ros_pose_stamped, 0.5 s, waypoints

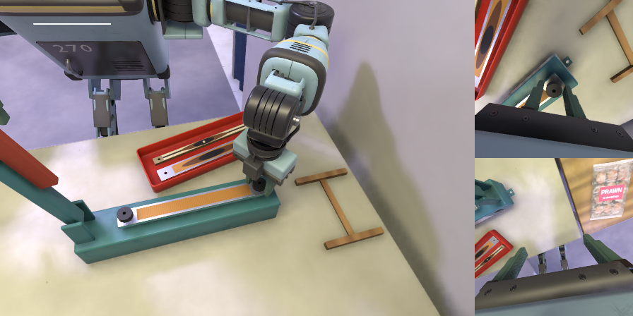R 464 -115 242, 0 0 -100, 0 -100 0, 110. L 538 406 102, -1 1 -100, 68 74 1, 38. Base. Camera 874 311 636, -60 8 -79, 8 100 4
right_pose: {position: {x: 0.4642, y: -0.1153, z: 0.2425}, orientation: {x: 1.000, y: 0.000, z: 0.000, w: 0.000}}
right_gripper: {position: 0.1100}
left_pose: {position: {x: 0.5380, y: 0.4063, z: 0.1017}, orientation: {x: -0.364, y: -0.931, z: -0.005, w: 0.005}}
left_gripper: {position: 0.0378}
base: {forward: 0.0000, left: 0.0000, turn_left: 0.000}

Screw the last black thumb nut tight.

left_pose: {position: {x: 0.5378, y: 0.4064, z: 0.1020}, orientation: {x: -0.366, y: -0.931, z: -0.005, w: 0.005}}
left_gripper: {position: 0.0000}
base: {forward: -0.0001, left: 0.0001, turn_left: 0.000}
